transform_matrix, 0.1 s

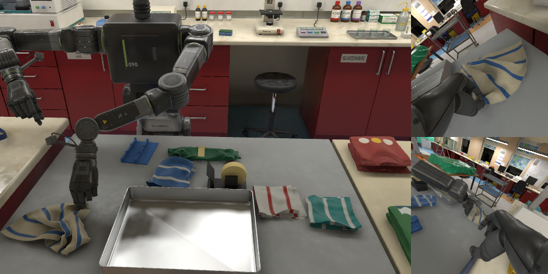R 404 -292 996, 5 35 -94, 93 34 17, 28, tips 15 17 125, 15 76 126, 6 44 75, -9 40 66, -21 39 60. L 607 -119 816, 0 -9 -100, -99 -14 1, 0, tips 15 -40 123, 17 -55 125, 6 -45 63, -10 -43 56, -22 -42 51. Base. Camera 1400 282 1520, -86 -3 -51, -3 100 0
right matrix: -0.375 0.926 0.049 0.404 0.875 0.336 0.349 -0.292 0.306 0.174 -0.936 0.996; gripper: 0.028; thumb: 0.015 0.017 0.125; index: 0.015 0.076 0.126; middle: 0.006 0.044 0.075; ring: -0.009 0.040 0.066; little: -0.021 0.039 0.060
left matrix: 0.136 -0.991 -0.001 0.607 -0.987 -0.135 -0.087 -0.119 0.086 0.013 -0.996 0.816; gripper: 0.000; thumb: 0.015 -0.040 0.123; index: 0.017 -0.055 0.125; middle: 0.006 -0.045 0.063; ring: -0.010 -0.043 0.056; little: -0.022 -0.042 0.051
base: 0.000 0.000 0.000

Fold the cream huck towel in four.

right matrix: -0.375 0.926 0.049 0.404 0.875 0.336 0.349 -0.292 0.306 0.174 -0.936 0.997; index: 0.015 0.077 0.125; little: -0.020 0.039 0.060
left matrix: 0.125 -0.992 0.021 0.603 -0.988 -0.127 -0.092 -0.118 0.093 -0.009 -0.996 0.821; thumb: 0.017 -0.058 0.116; index: 0.019 -0.037 0.117; middle: 0.006 -0.045 0.062; ring: -0.011 -0.042 0.056; little: -0.021 -0.041 0.051
